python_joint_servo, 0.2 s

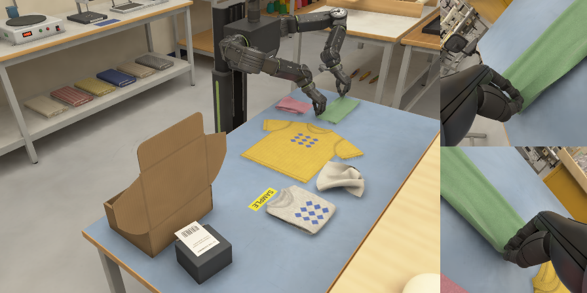R joints 105 39 -122 120 48 -59 91, 500 -104 25, 0 0 -100, 99 14 0, 0, tips 12 32 105, 17 43 106, 4 42 105, -11 40 102, -24 42 92. L joints 102 44 -117 121 47 -62 88, 501 130 26, 0 1 -100, -100 8 0, 0, tips 13 -38 102, 19 -44 105, 3 -37 104, -11 -40 102, -24 -41 92. Torso joints 615. Base. Camera 1201 -1581 882, -56 63 -55, 76 65 -4
right.servo_j([1.831, 0.675, -2.122, 2.095, 0.830, -1.024, 1.582])
right.gripper.move(0.000)
right.move_thumb(0.012, 0.032, 0.105)
right.move_index(0.017, 0.043, 0.106)
right.move_middle(0.004, 0.042, 0.105)
right.move_ring(-0.011, 0.040, 0.102)
right.move_little(-0.024, 0.042, 0.092)
left.servo_j([1.772, 0.766, -2.050, 2.109, 0.825, -1.087, 1.527])
left.gripper.move(0.000)
left.move_thumb(0.013, -0.038, 0.102)
left.move_index(0.019, -0.044, 0.105)
left.move_middle(0.003, -0.037, 0.104)
left.move_ring(-0.011, -0.040, 0.102)
left.move_little(-0.024, -0.041, 0.092)
torso.move(0.615)
base.move(0.000, 0.000, 0.000)

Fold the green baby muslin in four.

right.servo_j([1.829, 0.682, -2.123, 2.114, 0.820, -1.034, 1.592])
right.gripper.move(0.021)
right.move_thumb(0.013, 0.020, 0.105)
right.move_index(0.017, 0.058, 0.106)
right.move_middle(0.004, 0.057, 0.105)
right.move_ring(-0.011, 0.057, 0.102)
right.move_little(-0.024, 0.061, 0.092)
left.servo_j([1.768, 0.776, -2.050, 2.130, 0.808, -1.093, 1.542])
left.gripper.move(0.021)
left.move_thumb(0.012, -0.020, 0.104)
left.move_index(0.019, -0.058, 0.105)
left.move_middle(0.003, -0.056, 0.106)
left.move_ring(-0.012, -0.057, 0.103)
left.move_little(-0.024, -0.060, 0.093)
